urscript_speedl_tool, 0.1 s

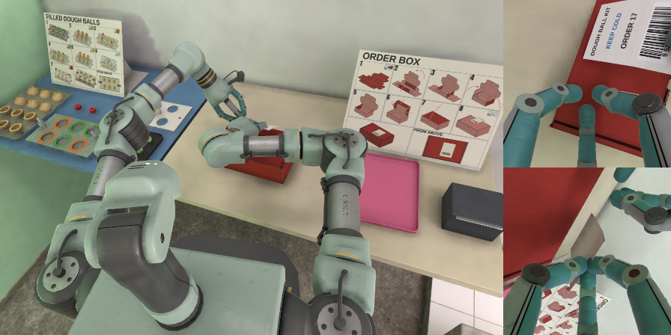R -37 633 700, 36 48 80, 17 -88 45, 0, tips 0 -7 146, 6 4 146, -5 4 146. L -93 663 788, 51 86 -9, 37 -31 -88, 14, tips 0 15 146, 13 -7 146, -13 -8 146. Base. Camera 1593, -6 76 65, 100 8 0

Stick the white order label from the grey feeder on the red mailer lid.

speedl(in_tool([0.000, 0.000, 0.000, 0.00, 0.00, 0.00]), a=5) # right
rq_move(238) # right
set_thumb([0.000, 0.000, 0.000]) # right
set_index([0.000, 0.000, 0.000]) # right
set_middle([0.000, 0.000, 0.000]) # right
speedl(in_tool([0.000, 0.000, 0.000, 0.00, 0.00, 0.00]), a=5) # left
rq_move(229) # left
set_thumb([0.000, 0.000, 0.000]) # left
set_index([0.000, 0.000, 0.000]) # left
set_middle([0.000, 0.000, 0.000]) # left
set_base([0.000, 0.000, 0.00])
